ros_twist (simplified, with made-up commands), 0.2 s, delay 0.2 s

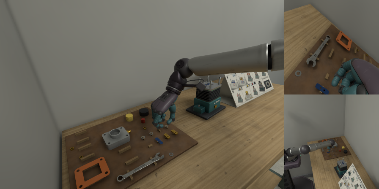R 541 9 79, 0 0 -100, -4 100 0, 9, tips 17 30 106, 18 64 108, 7 43 74, -10 40 66, -21 39 59. Base. Camera 177 278 417, 82 -41 -40, -48 -87 -9

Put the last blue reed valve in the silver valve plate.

twist: {linear: {x: -0.017, y: 0.064, z: -0.081}, angular: {x: -0.08, y: 0.01, z: 0.00}}
gripper: {position: 0.009}
thumb: {thumb_x: 0.000, thumb_y: 0.000, thumb_z: 0.000}
index: {index_x: 0.000, index_y: 0.000, index_z: 0.000}
middle: {middle_x: 0.000, middle_y: 0.000, middle_z: 0.000}
ring: {ring_x: 0.000, ring_y: 0.000, ring_z: 0.000}
little: {little_x: 0.000, little_y: 0.000, little_z: 0.000}
cmd_vel: {linear: {x: 0.000, y: 0.000}, angular: {z: 0.00}}
